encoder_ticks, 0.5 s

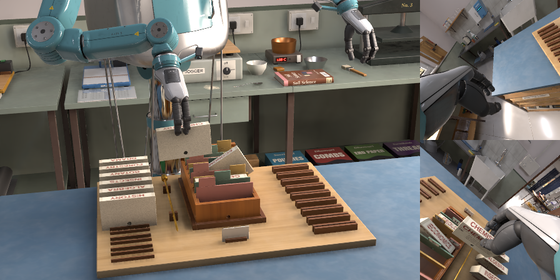R joints 21 39 -43 111 8 -86 76, 437 -255 226, 1 4 -100, 87 -49 -2, 14, tips 16 33 124, 24 61 125, 5 62 125. L joints 23 77 -44 111 44 -45 45, 423 401 281, 0 0 -100, -100 0 0, 29, tips 15 -25 124, 21 -69 125, 4 -69 125. Torso joints 581. Base. Camera 1504 -1012 690, -73 58 -36, 63 78 -3
2289,2488,1559,3306,2139,1072,2907,14,16,33,124,24,61,125,5,62,125,2306,2921,1543,3309,2549,1537,2558,29,15,-25,124,21,-69,125,4,-69,125,581,0,0,2048

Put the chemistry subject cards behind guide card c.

2296,2338,1467,3326,2027,955,2973,1,20,66,107,20,39,115,4,48,119,2306,2922,1543,3310,2549,1537,2559,29,15,-25,124,21,-69,125,4,-68,125,580,0,0,2048
